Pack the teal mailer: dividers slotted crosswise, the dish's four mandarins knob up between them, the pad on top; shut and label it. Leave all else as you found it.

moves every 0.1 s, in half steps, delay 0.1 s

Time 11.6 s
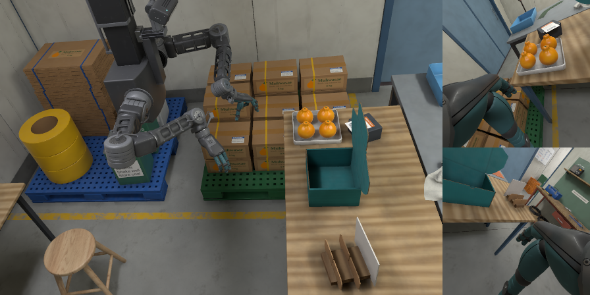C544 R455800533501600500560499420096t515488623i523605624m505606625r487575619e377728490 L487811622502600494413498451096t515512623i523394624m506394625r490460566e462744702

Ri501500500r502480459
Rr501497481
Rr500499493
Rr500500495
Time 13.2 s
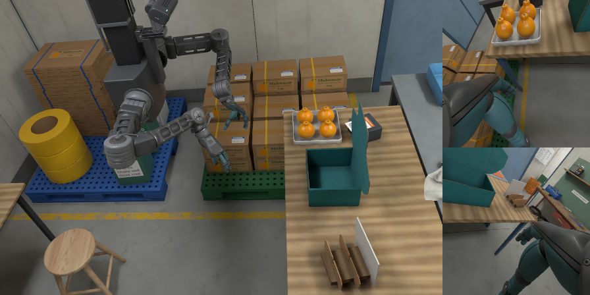C544 R455799533501600500560499420096t515488623i524605624m506606625r490540566e377728490 L470821609469588464419456461096t515512623i523394624m506394625r490460566e462754706

L434502445456494542500e489546524
L436492443452490544500e485550526
L440480443449488546500e484548527
L448466443446482549500e480550529
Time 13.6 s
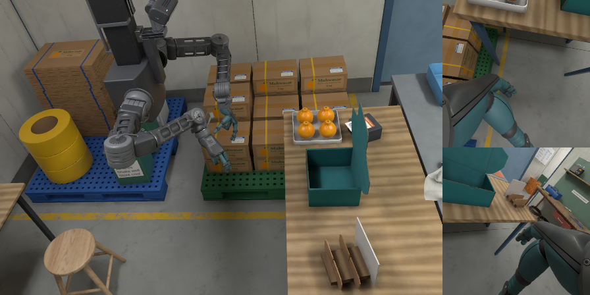C544 R455800533501600500560499420096t515488623i524605624m506606625r490540566e377728490 L456819596450560438439424476096t515512623i523394624m506394625r490460566e460763710

L457454447444478550500e475556532
L472442452442474551500e472556534
L490434461441468553500e469554534
L509428473441462553500e466552536
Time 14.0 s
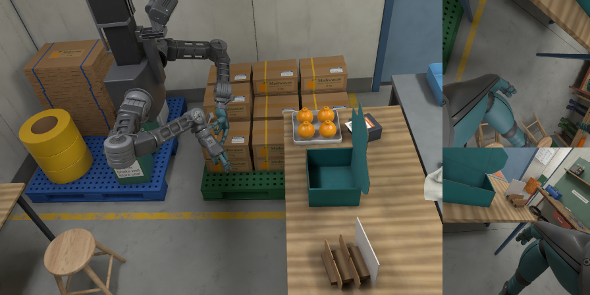C544 R455800533501600500560499420096t515488623i524605624m506606625r490540566e377728490 L448807585449511415472404504096t515512623i523394624m506394625r490460566e455773716

L529428486443456555500e461554536
L552430500443452555500e457554537
L573438518445446559500e451554535
L581454534446442565500e445558532
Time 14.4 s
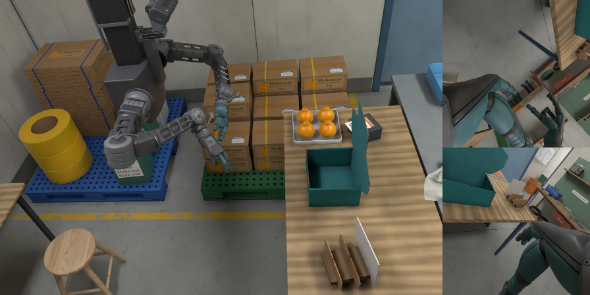C544 R455800533501600500560499420096t515488623i524605624m506606625r490540566e377728490 L457791583483461410503408539096t515512623i523394624m506394625r490460566e448784723

L567474538450446571500e438568522
L533496526458460576500e437576505
L490504504463480576500
L463504486464496575500
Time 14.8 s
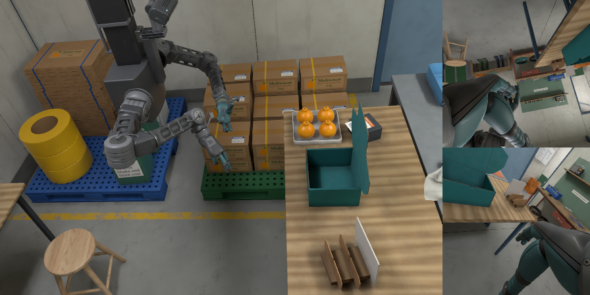C544 R455800534501600500560500420096t515488623i524605624m506606625r490540566e377728490 L470786589537441429527433570096t515512623i523394624m506394625r490460566e437796728

L452500480463502573500
L455496486463504573500
L461496491464502570500
L468496499464502570500
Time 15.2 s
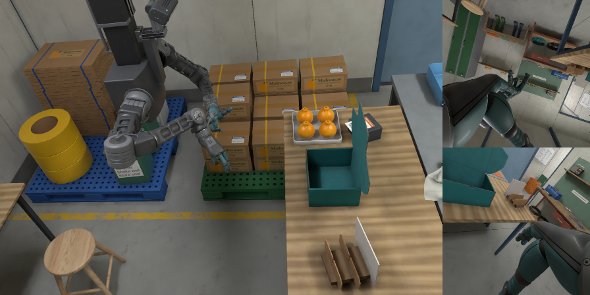C544 R455800533501600500560499420096t515488623i524605624m506606625r490540566e377728490 L462786587566452442553474581096t515512623i523394624m506394625r490460566e422812722

L477500505464500570500
L483502511463500568500
L489504516462498567500e395538465
L492508521463496566500
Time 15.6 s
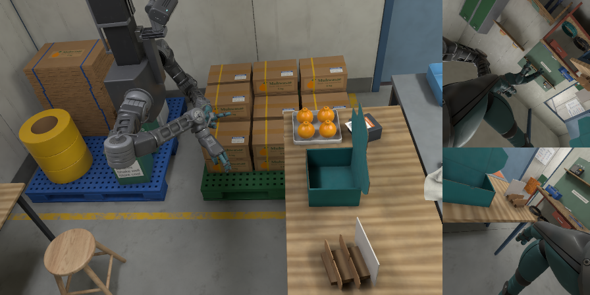C544 R455800533501600500560499420096t515488623i524605624m506606625r490540566e377728490 L459787589584477451554523581096t515512623i523394624m506394625r490460566e403823715

L497512525464494563500
L500518531463494561500
L501522532464492558500
L502526537465490557500
